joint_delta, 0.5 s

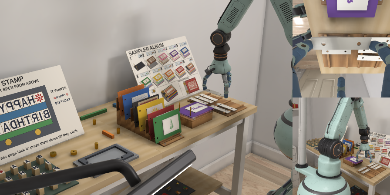R joints 4 18 126 -10 30 47, 365 -52 108, -1 -9 -100, 74 -67 5, 115, tips 0 -68 147, 57 35 147, -53 31 147. Torso joints 276. Base. Camera -405 1675 821, 52 -77 -38, -82 -57 1

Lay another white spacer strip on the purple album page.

R349545407495565648499t500501500i499497500m497501499 B500500500
